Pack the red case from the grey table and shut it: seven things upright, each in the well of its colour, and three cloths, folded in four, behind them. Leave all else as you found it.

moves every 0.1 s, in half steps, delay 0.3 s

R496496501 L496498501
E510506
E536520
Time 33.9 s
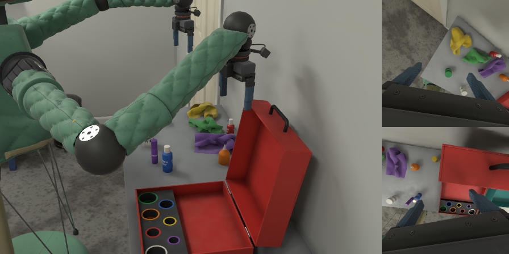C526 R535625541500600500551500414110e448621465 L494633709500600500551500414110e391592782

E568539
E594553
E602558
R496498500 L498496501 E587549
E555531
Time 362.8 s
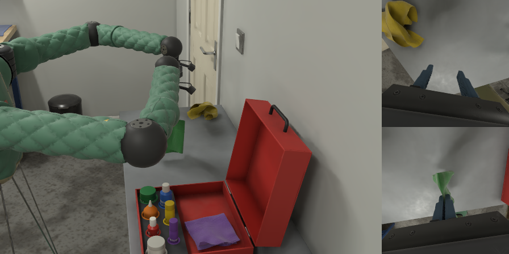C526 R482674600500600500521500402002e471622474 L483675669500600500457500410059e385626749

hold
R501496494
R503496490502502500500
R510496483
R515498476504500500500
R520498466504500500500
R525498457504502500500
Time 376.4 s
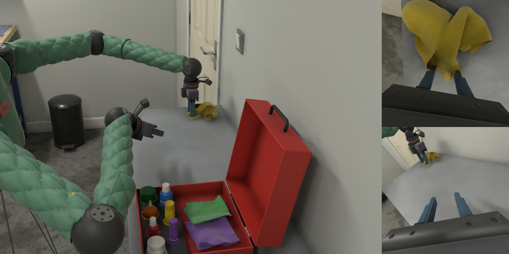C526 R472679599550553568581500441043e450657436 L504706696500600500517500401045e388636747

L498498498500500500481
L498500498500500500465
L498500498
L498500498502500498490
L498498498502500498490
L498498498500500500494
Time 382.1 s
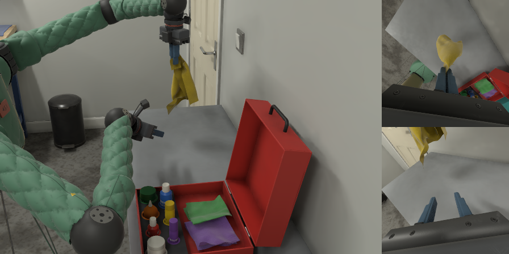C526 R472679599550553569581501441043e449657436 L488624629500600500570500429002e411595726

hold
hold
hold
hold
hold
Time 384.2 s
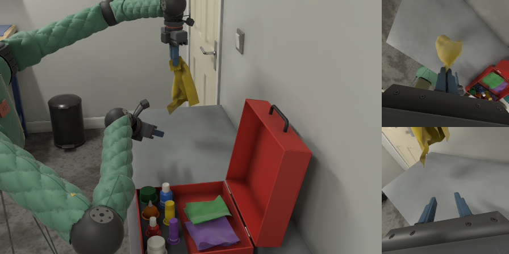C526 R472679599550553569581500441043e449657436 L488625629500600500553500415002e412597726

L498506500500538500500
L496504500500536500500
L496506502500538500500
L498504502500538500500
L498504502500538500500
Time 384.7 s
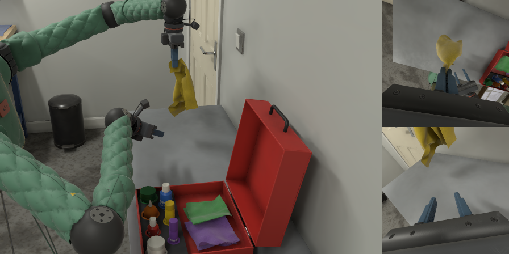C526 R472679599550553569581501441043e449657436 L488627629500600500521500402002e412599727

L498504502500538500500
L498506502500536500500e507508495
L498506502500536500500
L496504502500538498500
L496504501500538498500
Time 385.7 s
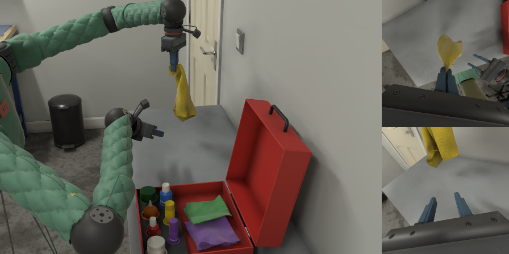C526 R472679599550553568581500441043e449657436 L487631630500600500454500411002e412604727

L498504502500538500500e504510499
L498504502500536500500
L498504502500536500500
L498506500500538500500
L498506500500538500500
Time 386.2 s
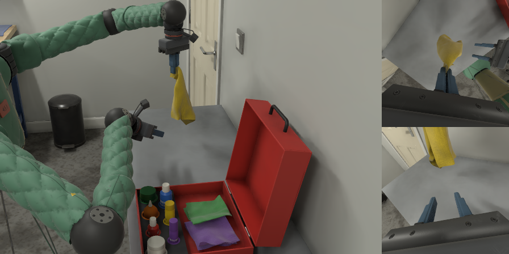C526 R472679599550553569581501441043e449657436 L487634631500600500427500432002e412607728

L496506502500536500500
L496502502500532500500
L496500501500526500500
L498500500500520500500
L498502500500516500500
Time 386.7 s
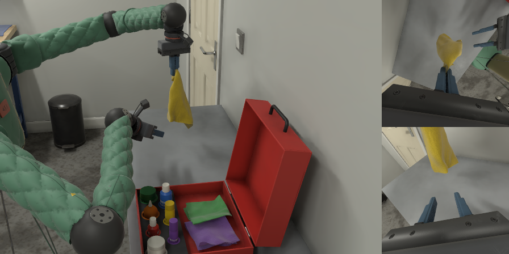C526 R472679599550553569581501441043e449657436 L487636631500600500408500460002e412610728

L498500500500510498500e504504497
hold
L496496500500502500500
hold
hold
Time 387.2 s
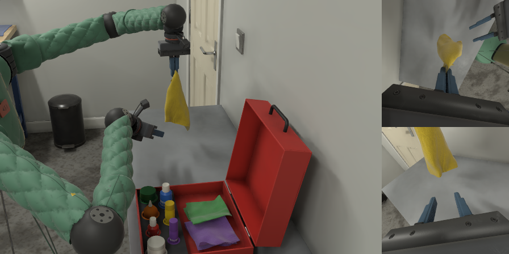C526 R472679599550553569581501441043e449657436 L487637631500600500403500474002e412611728

hold
hold
hold
hold
hold
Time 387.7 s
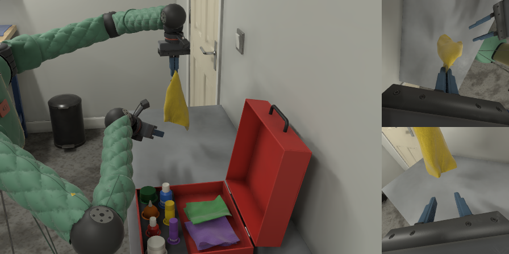C526 R472679599550553568581501441043e449657436 L487636631500600500403500475002e412611728

hold
hold
hold
hold
hold
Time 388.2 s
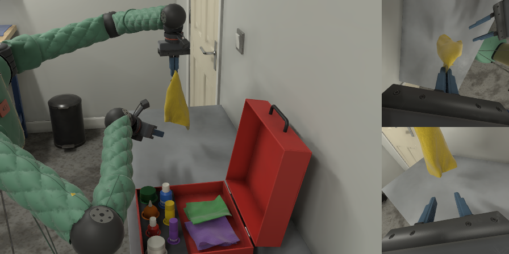C526 R472679599550553569581501441043e449657436 L487636631500600500403500475002e412611728

hold
hold
hold
hold
R498496500500500498500 L498496500500498500500
L498496500500494500500
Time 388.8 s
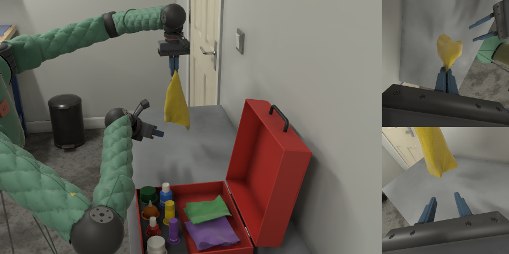C526 R472679599550553568581501441043e449657436 L487636631500600500403500475002e412611728

R500496502 L496496498500492500500
R502494504500500498500 L494496497500490500500
R501494504502500496500 L494496497500486500500
R501494504 L494496497500482500500
R503492504502500496500 L494494497500476500500
R505490505503498494500 L492494497500472500500
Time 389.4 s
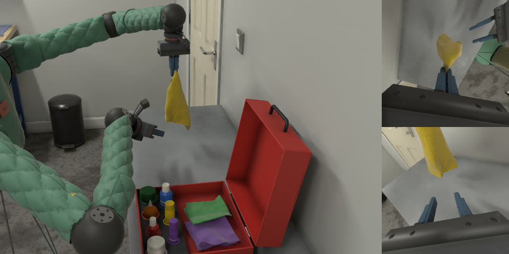C526 R473679599550552569581500441043e449657436 L487636631500600500405500469002e412610728

R505492507503498494500 L492494497500470500500e502492496
R505490507505500495500 L491494495500466498500e502494496
R505490507505500495500 L491492495500464498500e505496495
R507490507505498495500 L491494495500464500500
R507490509503498494500 L491492495500464500500
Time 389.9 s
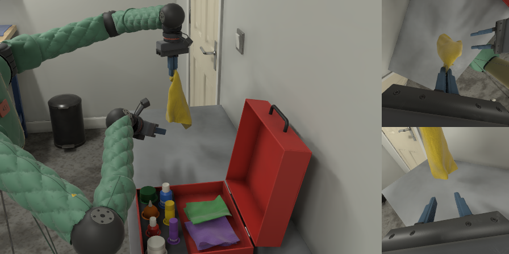C526 R474678600552549570581498442043e449659437 L486636630500600500414500449002e412609728

R507490509503500494497 L491494495500462500500
R507490509505500493500 L491492495500462500500
R507490507505498493500 L491492495500464500500
R505490507505498493500 L491492495500462500500
R505488509505500495500 L491494495500462500500
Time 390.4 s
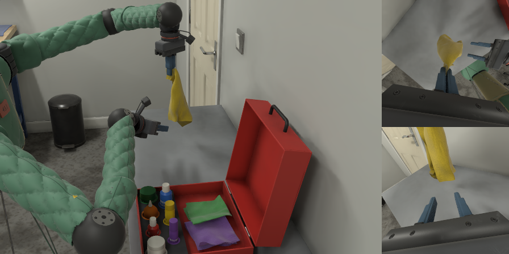C526 R477676603554544572581496442041e450660438 L484635629500600500436500423002e411607729

R505488509505500495500 L491494495498464500500e502494496
R507488509503500494500 L491494495498464500500
R507490507503498492500 L490492497500462500500
R507490507505498493497 L491494495500462500500
R507490507505500495500e497520508 L491494495500462500500
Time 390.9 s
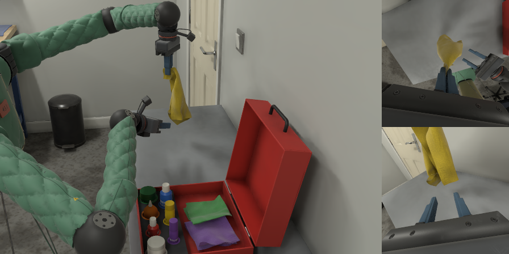C526 R479673605555538574582494442040e449663439 L482634628500600500465500406002e411605729

R507490509505500495500e493538509 L491494495500464500500
R507488509505498495500e486552512 L491492495500464500500
R505490507505498493500e480564512 L491492495500462500500
R505488507505500493500e480566516 L491492495500462500500
R505490507505500495500e479566520 L491494495500462500500
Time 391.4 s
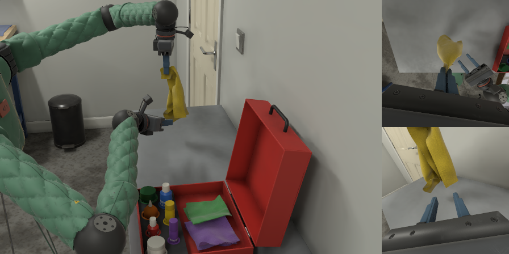C526 R481671607557532576582491443037e449667440 L480633627500600500498500400002e410603729

R507490509503500494500e481562522 L491494495500464500500
R507490507503500492497e479560522 L491494495500464500500
R507490507505500493500e479556522 L491492495500464500500
R507490507505500495500e481552520 L493492495500464500500
R505490507505498495500e483546520 L493494495500468500500
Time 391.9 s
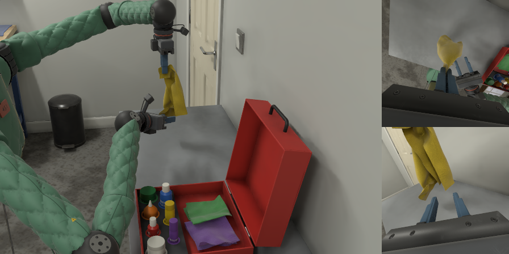C526 R483669609557526578582489444037e444683444 L478632626500600500532500405002e410601729

R503490504505498495500e484538518 L493494495500472500500
R503492504503500494500e486532516 L492494497500474500500
R502492504502500496500e490526517 L492494497500478500500
R502492502e492520513 L494496497500484500500
R502496502502500498500 L496496498500488500500
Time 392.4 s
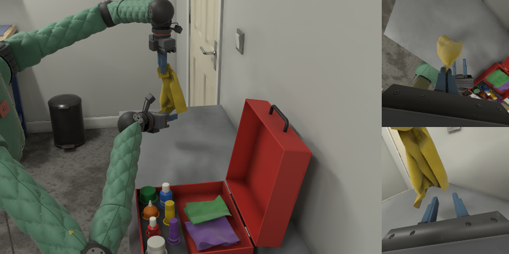C526 R486667611558520579582486444034e439695449 L477631625500600500559500420002e409598729

L496496498500490498500
R500496500500500498500
L496496498500496500500
hold
hold
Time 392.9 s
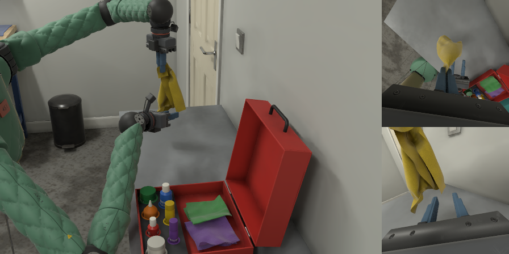C526 R487667612558518579581486444034e437700452 L476630624500600500571500429002e409597729

hold
hold
hold
R498496500500500502500
R500496502497498506500
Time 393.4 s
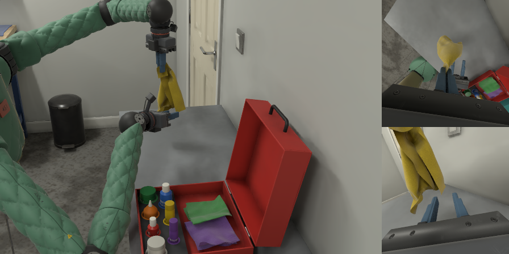C526 R487666612558518579581485444034e437700452 L476630624500600500572500430002e409597729

R502494502493498511500
R502492502488496517500
R501492504487496521500e535454506
R502492502488496519500
R500494502490496513500
R500494500495498509500
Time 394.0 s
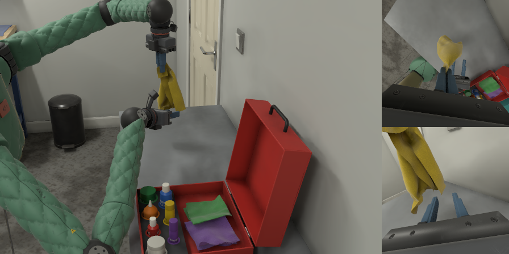C526 R487666612555526579583489446034e441694452 L476630624500600500572500430002e409597729

hold
hold
hold
hold
Re507484495
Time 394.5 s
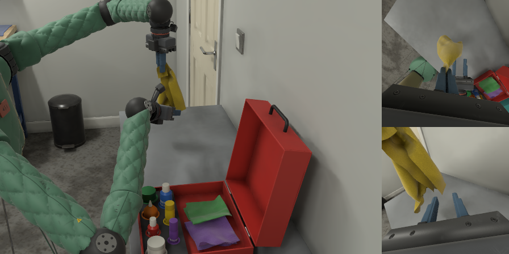C526 R488665613550537578585495448034e446687453 L476630624500600500572500430002e409597729

Re516460488
R498496500e522440483
Re522436483
Re520436484
Re518440486
Re518440488
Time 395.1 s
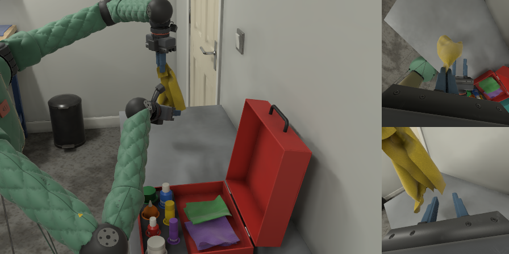C526 R488665613550537578585495448034e449680450 L476630624500600500572500430002e409597729

Re517438490
Re517436492
Re517436496
Re515440496
Re514438500
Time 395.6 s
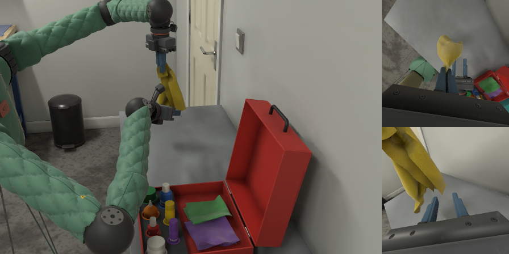C526 R488665613550537578585495448034e454663446 L476630624500600500572500430002e409597729

Re512442499
hold
hold
hold
hold
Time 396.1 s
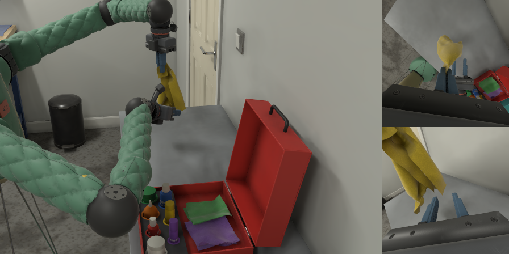C526 R488665613550537579585495448034e457647444 L476630624500600500572500430002e409597729

hold
R501500506
R506502513
R511508522
R513510526
R515512528
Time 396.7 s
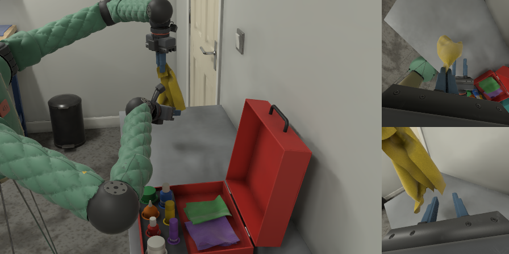C526 R488665613550537578585495448034e457646445 L476630624500600500572500430002e409597729

R517510528
R515510528
R515510528e514502530
R511508522e513498528
R508504515e509500523
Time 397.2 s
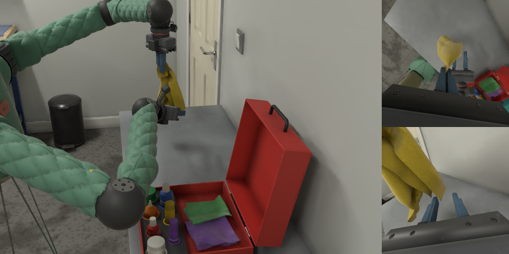C526 R493668620550537578585495448034e460649451 L476630624500600500572500430002e409597729

Re504506515
R500498500
hold
hold
hold
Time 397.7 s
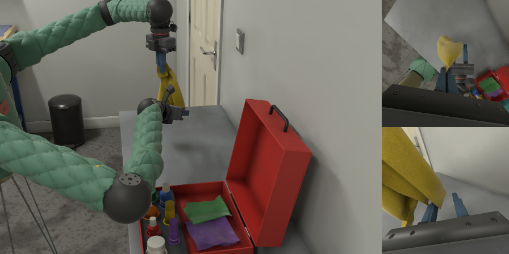C526 R496671625550537578585495448034e463649457 L476630624500600500572500430002e409597729

hold
R496498501500500500482
R492498503500500500466
R492496503
R492496501
hold
R496498500
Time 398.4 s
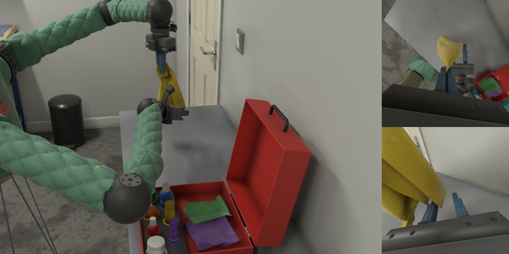C526 R495671626550537578585495448034e463649457 L476630624500600500572500430002e409597729

hold
hold
hold
hold
hold
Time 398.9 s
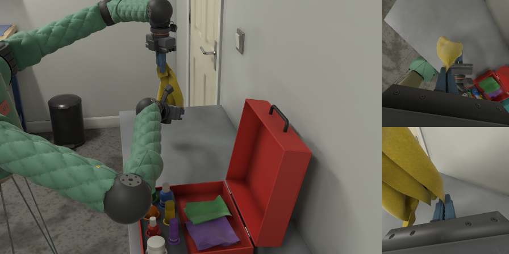C526 R495671626550537578585495448002e463650457 L476630624500600500572500430002e409597729

hold
R498496496498500502500 L498498500500504500500
R497492494496500503500 L500500502500506498500
R497488488491500507500 L500502504498512498500
R496484481489502509500 L499504506494518497500
R495480473484504512500 L501508508493524495500
R494478469480504516500 L501512510493528495500
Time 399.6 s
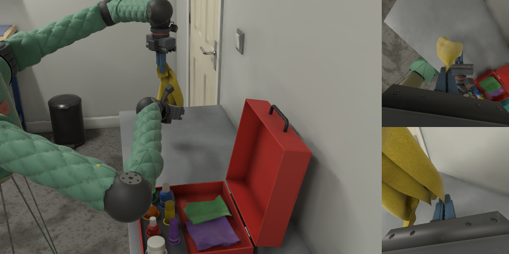C526 R495671626549539578585495448002e463648457 L476631625500600500570500429002e409598729

R494474467478502517500 L501514512493530495500
R494474467478502517500 L503512512491532493500
R494472467478504517500 L503512510491532493500e488526515
R492472469478504517500 L501514510493532493500
R490468469480502518500 L501514508493532491500
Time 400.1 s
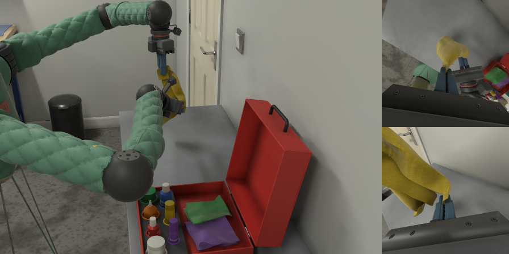C526 R494666619545555570585498447002e464630455 L477634627503600493552493415002e406603733

R489468471480502516500 L501514508493532489500
R489466472478502513500 L503514508493530489500
R487466472478502513500 L503514506494530487500
R485464472480500514500 L501514506494530487500
R485462472480500514500 L501514506492532487500
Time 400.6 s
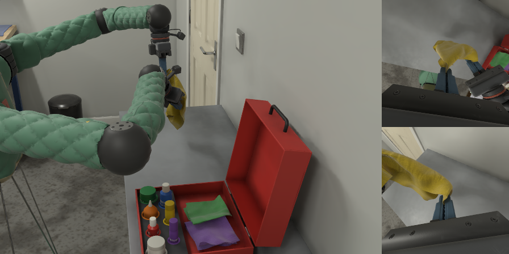C526 R492659611537574556583500445002e464612454 L478638630507599485525483405002e401609738

R485462474480500514500 L501514506492532487500
R487466476480502514500 L501512506494528487500
R491468477482502512500 L502512504495524489500e489518509
R492476481487502508500 L500508502497520492500
R494482485491500505500 L500504500497514494500
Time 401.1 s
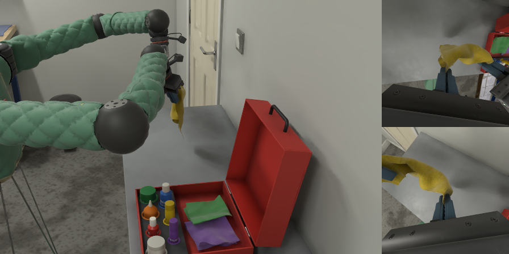C526 R489650604527587541583500445002e463601456 L479642633513596475495475403002e395616743

R495488489496500503500 L498502498498508496511
R497490494498500504500 L498500500498506498500
R497490496498500502500 L498498500500504498533
R497486496496500502500 L498496502498504496500
R497482496496500503500e502488514 L498496502499506492507
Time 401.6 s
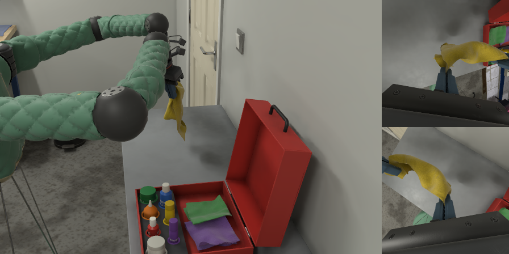C526 R487645600521593531583500444002e462595458 L479645634515594470478473406006e392619745

R495480495494500503500 L497500508499512488500
R495482495494502503500 L497504510500516484500
R495480495493502505500 L498508514500520480500
R495476495493500505500 L500512516501522478504
R493476495491500507500 L500514520501524476500
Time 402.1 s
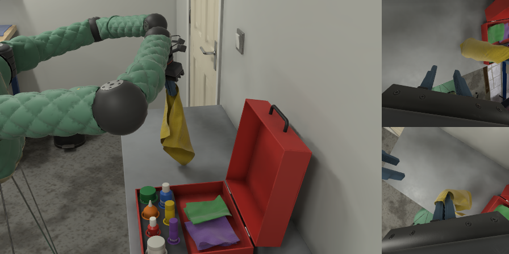C526 R487642600519594528583500444002e462591459 L479646635518593468470474408041e389621747

R491476495491502507500 L500512520501526474500
R491476495491502507500 L500512520501526474500
R491474495491502505500 L498512518501526474504
R493476495491500505500 L498514516499526474500
R493476495491500505500 L498512514497526475500
